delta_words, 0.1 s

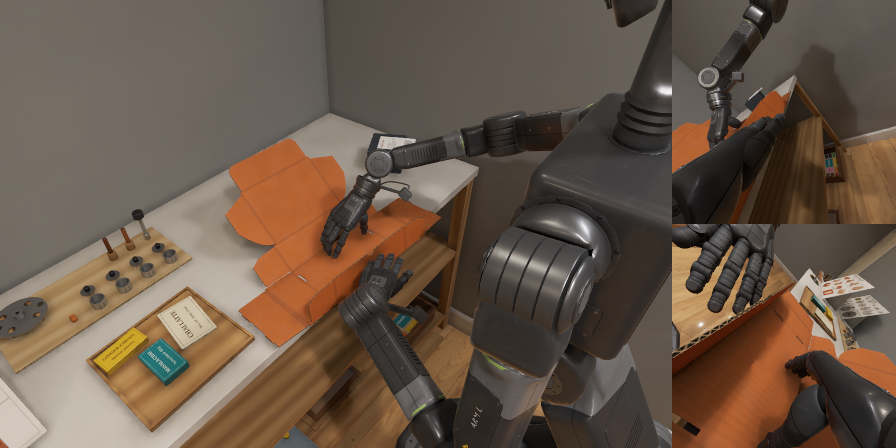R -1 803 879, -10 99 7, -68 -2 -73, 96, tips 15 -13 123, 20 107 124, 2 109 125, -13 107 122, -28 104 102. L 80 806 680, 9 95 28, -28 30 -91, 29, tips 56 -104 74, 27 -143 97, 5 -153 102, -17 -145 97, -35 -120 90. Base. Camera 1639, -3 64 76, 100 5 0

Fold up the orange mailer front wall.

R right 3 down 14 near 1 tipnear 1 ccw 1 close 6t501512503i501499500m503499501r500500500l500500500 L left 25 up 1 away 20 tipnear 4 tipleft 1 open 1t500500500r500500500l495495491 B500500500
